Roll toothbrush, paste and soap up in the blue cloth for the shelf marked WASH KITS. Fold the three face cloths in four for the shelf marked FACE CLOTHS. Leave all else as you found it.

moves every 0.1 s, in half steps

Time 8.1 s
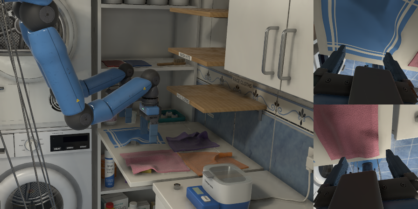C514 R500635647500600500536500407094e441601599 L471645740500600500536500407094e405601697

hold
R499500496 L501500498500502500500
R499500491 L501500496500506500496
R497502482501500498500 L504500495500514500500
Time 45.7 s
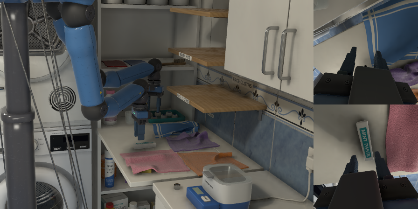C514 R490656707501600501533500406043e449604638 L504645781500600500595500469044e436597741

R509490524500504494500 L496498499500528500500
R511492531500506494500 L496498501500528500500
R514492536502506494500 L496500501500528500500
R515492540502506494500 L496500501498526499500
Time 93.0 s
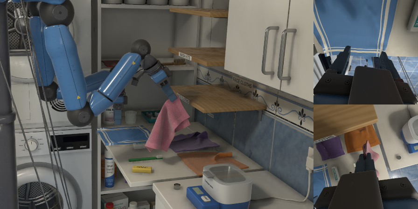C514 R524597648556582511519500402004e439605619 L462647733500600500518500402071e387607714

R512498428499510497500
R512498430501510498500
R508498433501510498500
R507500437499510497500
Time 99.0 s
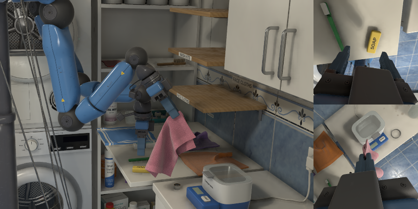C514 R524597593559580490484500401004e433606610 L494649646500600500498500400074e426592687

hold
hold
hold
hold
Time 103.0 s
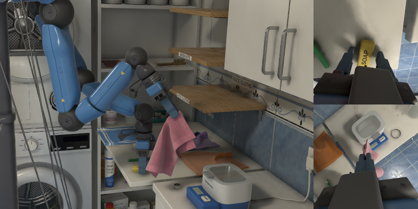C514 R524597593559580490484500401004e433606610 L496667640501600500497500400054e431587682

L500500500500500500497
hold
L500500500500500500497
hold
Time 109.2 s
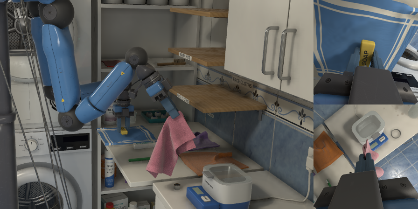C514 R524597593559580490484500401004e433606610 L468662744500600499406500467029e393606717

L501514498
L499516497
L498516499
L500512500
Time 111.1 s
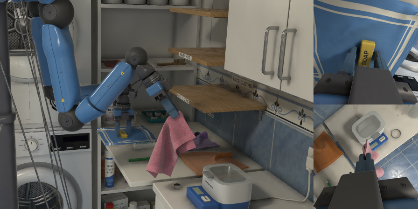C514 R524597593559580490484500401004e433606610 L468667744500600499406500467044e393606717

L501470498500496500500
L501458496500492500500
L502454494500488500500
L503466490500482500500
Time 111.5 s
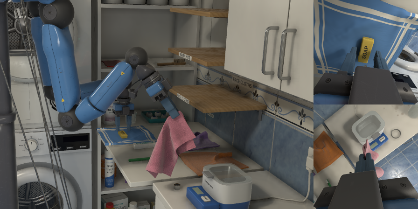C514 R524597593559580490484500401004e433606610 L468660743500600499407500463044e393606717

L504482487500476500503
L507492485500474500500
L507494483500472500500
L508494482500472500500
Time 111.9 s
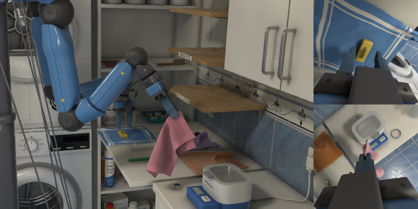C514 R524597593559580490484500401004e433606610 L470655740501600500417500444047e394606716

L509494480500472500500
L511494478500472500500
L512494474499472502500
L512496474499472502500
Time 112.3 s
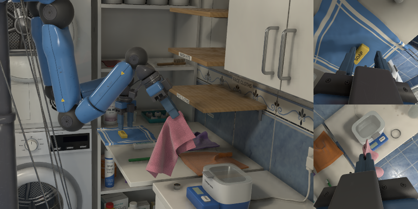C514 R524597593559580490484500401004e433606610 L472654735500600500429500429047e395606716

L512498474500472500500
L510498474500472500500
L511496472498472499500
L513496471498472499500
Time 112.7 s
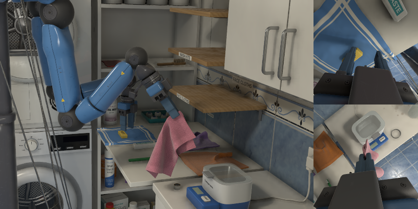C514 R524597593559580490484500401004e433606610 L474654729500600500446500416047e396606715

L513498471500474500503
L513498473500474500500
L513498473500472500500
L513500473500472500500
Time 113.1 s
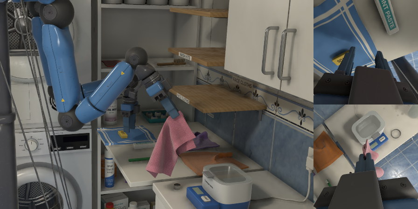C514 R524597593559580490484500401004e433606610 L477653722500600500468500405050e399606715

L510500474500472500500
L510500474498472499500
L512500474498472499500
L512502474500472500500
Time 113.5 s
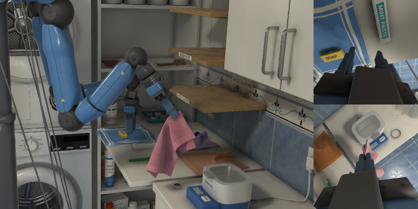C514 R524597593559580490484500401004e433606610 L479653717500600499486499401050e401605714

L512504474500472500500
L510506474500472500500
L510508476500472500500
L512508474500474500500
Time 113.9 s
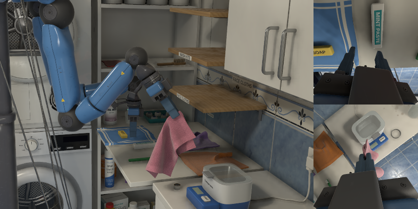C514 R524597593559580490484500401004e433606610 L482655711500600500511500401050e403605713

L512510474500474500500
L512510476498474499500
L509510478498476499500
L507508483500482500500
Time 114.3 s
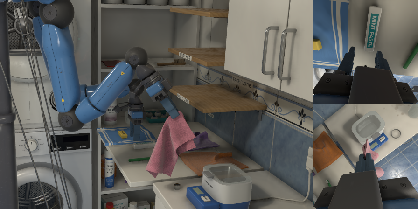C514 R524597593559580490484500401004e433606610 L485657705500600499530499405050e405604711

L504504489500488500500
L502502494
hold
hold
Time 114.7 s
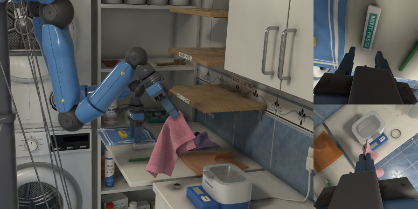C514 R524597593559580490484500401004e433606610 L485658704500600499535499406050e406604711

hold
L502500501
L504504501
L506506502
L506508502
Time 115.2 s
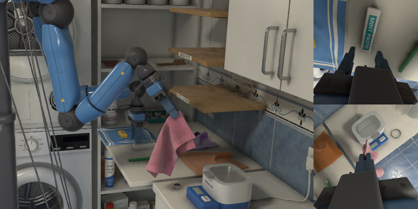C514 R524597593559580490484500401004e433606610 L486659704500600499535499406050e406604711

L508510502
L508510502
L504508501
L502508501
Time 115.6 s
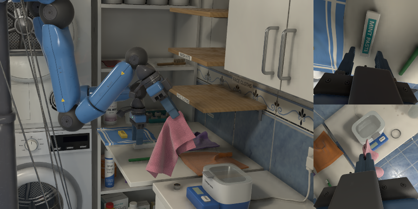C514 R524597593559580490484500401004e433606610 L487660704500600499535499406050e408604711

L502510501
L502512501
L502512501500500500497
L500510500
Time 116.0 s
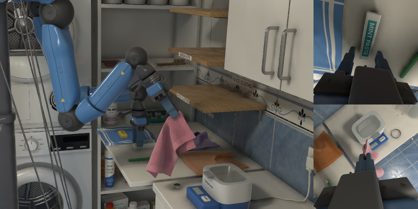C514 R524597593559580490484500401004e433606610 L488663704500600499535499406050e408603711

L500510500
L500512500500500500497
L500510500
L500510500
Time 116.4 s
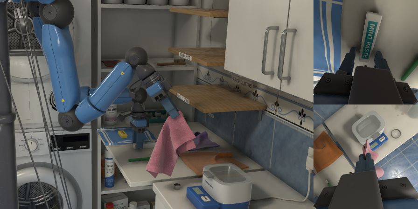C514 R524597593559580490484500401004e433606610 L488665704500600499535499406047e408603711

L500508500
L500504500
hold
hold
L500500500500500500497
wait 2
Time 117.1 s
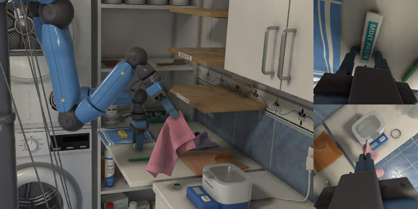C514 R524597593559580490484500401004e433606610 L488667704500600499535499406047e408603711

hold
L500500500500500500497
hold
L500498500500500500497
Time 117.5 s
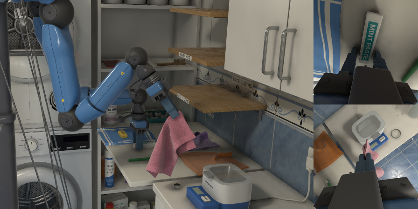C514 R524597593559580490484500401004e433606610 L488667704500600499535500406041e408603711

hold
L500500500500500500497
hold
L500500500500500500497
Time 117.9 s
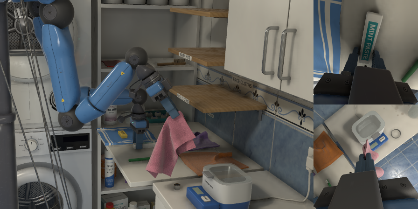C514 R524597593559580490484500401004e433606610 L488667704500600499535500406035e408603711

hold
L500500500500500500497
hold
L500500500500500500497
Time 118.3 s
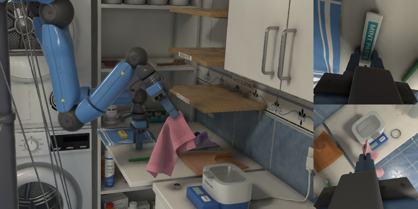C514 R524597593559580490484500401004e433606610 L488667704500600499535500406029e408603711

hold
L498500499500500500497
hold
hold
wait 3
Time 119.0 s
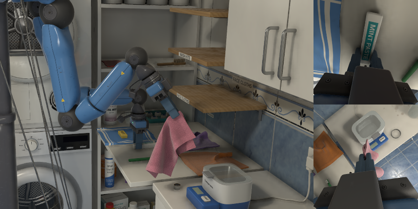C514 R524597593559580490484500401004e433606610 L488667704500600499535500406025e408603711

L499486504501502498500
L498470508501504498500
L496456511500508500500
L493452517499512502500
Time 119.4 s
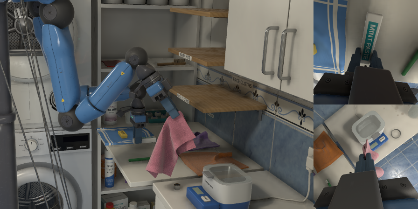C514 R524597593559580490484500401004e433606610 L487659706501600500530499405025e407604711

L491466520500518500500
L492484525500526500500
L491494529500528500500
L490494531500528500500
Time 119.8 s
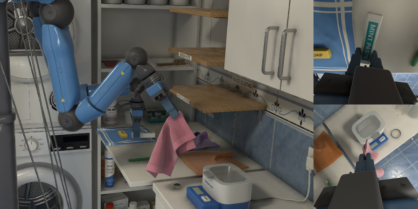C514 R524597593559580490484500401004e433606610 L486656711501600499515499401025e406604713

L490496532502528501500
L489496534502528501500
L487496534500528500500
L487496536500528500500
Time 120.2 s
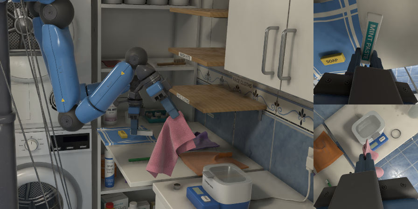C514 R524597593559580490484500401004e433606610 L483655720500600499490499400025e404605714

L489498536500528500500
L490498539500528500500
L488498538500528500500
L489498536500528500500
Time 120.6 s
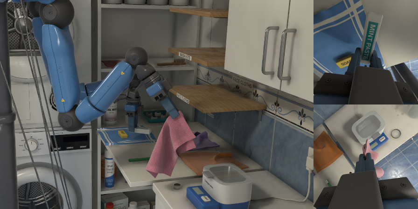C514 R524597593559580490484500401004e433606610 L480655728500600499469499405025e402605716

L489498536502528501500
L486498538503528499500
L487500536501528498500
L489500534500528500500
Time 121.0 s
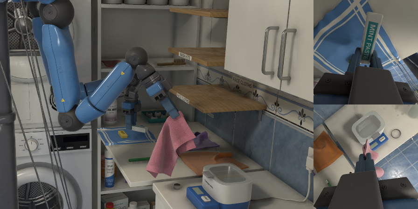C514 R524597593559580490484500401004e433606610 L478654736501600499449500414025e401605717

L489500534500528500500
L489500534500528500500
L487500534502528501500
L487500534502528501500
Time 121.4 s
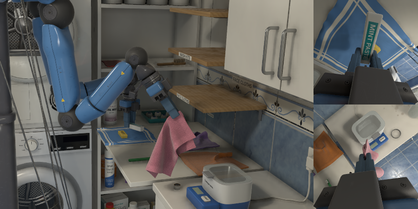C514 R524597593559580490484500401004e433606610 L476654744500600500432500427025e400605719

L490502532500528500500
L490504532500528500500
L490504532500528500500
L490504532500528500500
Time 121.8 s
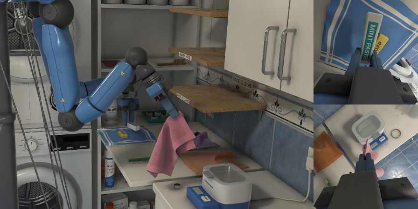C514 R524597593559580490484500401004e433606610 L474655750500600499419500441025e400605720

L490504532502528501500
L488506532502528501500
L489508528501526498500
L490508524501522498500
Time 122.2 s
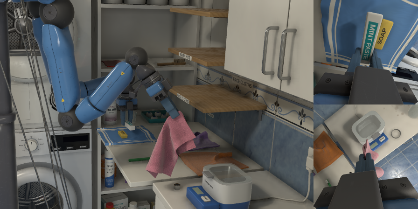C514 R524597593559580490484500401004e433606610 L471657758501600500408500462025e400605721

L492516518500514500500
L496522513500508500500
L498514506
L499504502
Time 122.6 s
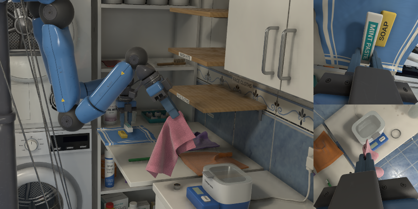C514 R524597593559580490484500401004e433606610 L470660760500600500406500467025e400605722

hold
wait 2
L500502500
L500506500
L498510499
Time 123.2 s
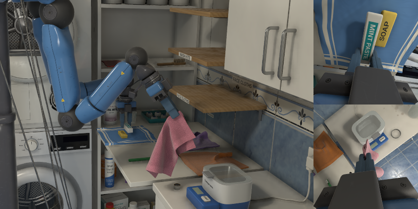C514 R524597593559580490484500401004e433606610 L470661760500600500406500467025e400605722

L497510501
L497510501
L500510500
L498510499
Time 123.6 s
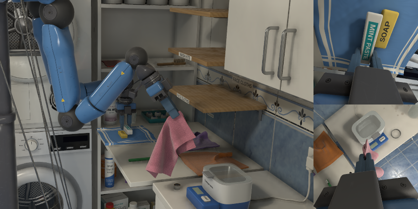C514 R524597593559580490484500401004e433606610 L470663760500600500406500467025e400605722

L497510501
L497510501
L499508502
L500506500501500503500
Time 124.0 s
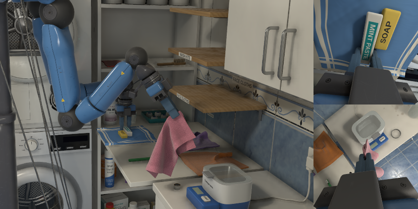C514 R524597593559580490484500401004e433606610 L470666761500600500406500467025e399605722

hold
L500500500500500500500
hold
hold
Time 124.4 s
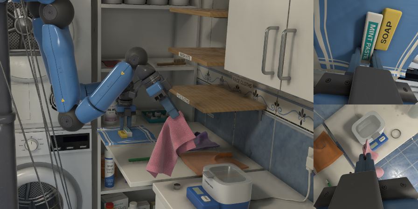C514 R524597593559580490484500401004e433606610 L470666761500600500406500467025e400605722

L500500500500500500515
hold
hold
hold
hold
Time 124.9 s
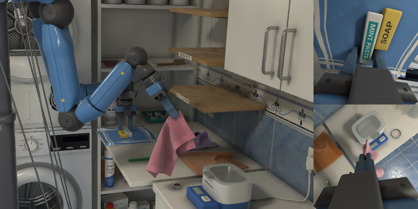C514 R524597593559580490484500401004e433606610 L470666761500600500406500467040e400605722

hold
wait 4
L500486500500498500500
L500470500
L501454498500496500500
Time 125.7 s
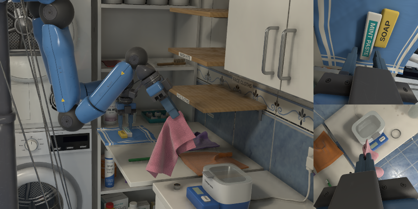C514 R524597593559580490484500401004e433606610 L470662761500600500406500466040e400605722

L501446496500492500500
L503458490500484500500
L505476483500476500500
L511486472500474500500
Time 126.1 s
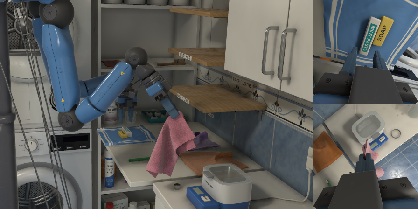C514 R524597593559580490484500401004e433606610 L470654758500600500411500455040e400605722

L515488461500472500500
L518490449500472500500
L519492441500472500500
L522492436498470499500
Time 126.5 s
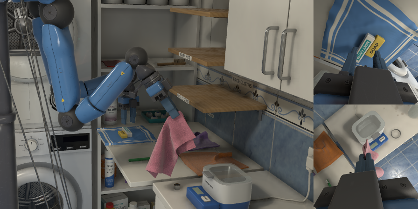C514 R524597593559580490484500401004e433606610 L475651746500600501424500435040e400605719

L524494432498470499500
L525496428500472500500
L525496428500472500500
L527496429498472499500
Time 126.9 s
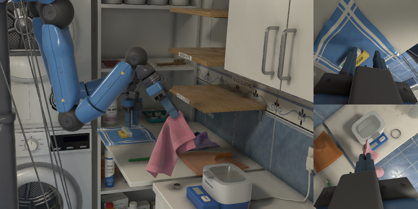C514 R524597593559580490484500401004e433606610 L480650730500600501440500420040e402605717

L526498431498472499500
L522498436498470499500
L521498441500470500500
L520500443500472500500
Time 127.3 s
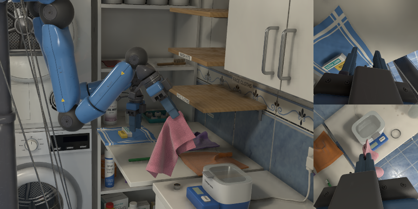C514 R524597593559580490484500401004e433606610 L485650716500600501460501408040e405604714

L522502444498472499500
L520502443498472499500
L520502443500472500500
L520502443500470500500
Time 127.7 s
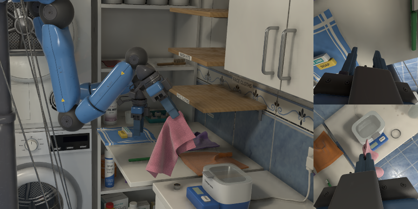C514 R524597593559580490484500401004e433606610 L489651703500600501481501402040e410603711

L519502445498470499500
L521504446498472499500
L522506444500472500500
L520506443500472500500
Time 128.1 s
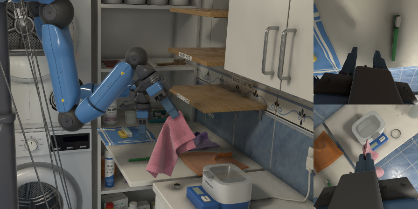C514 R524597593559580490484500401004e433606610 L493652691500600501503501400040e415601707

L520506443500472500500
L520508443498472499500
L520510443498472499500
L519514447500476500500
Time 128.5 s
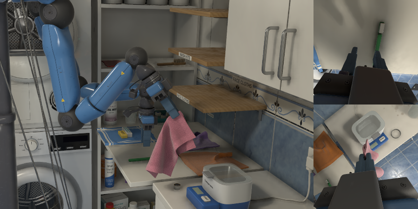C514 R524597593559580490484500401004e433606610 L498654678499600500524500403040e421598702

L517518453500482500500
L512520462500488500500
L508518475498492499500
L506510489
